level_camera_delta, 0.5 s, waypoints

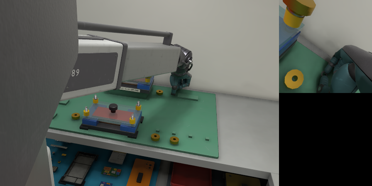R 172 532 1005, 0 100 0, 30 0 95, 0, tips 18 35 104, 19 58 104, 7 35 84, -8 31 76, -18 32 68. Base. Camera 536, 3 47 88, 100 -5 0

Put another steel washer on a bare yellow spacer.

R500485500500500499500t500504498i501495498m500497492r500498493l502498494 B500500500
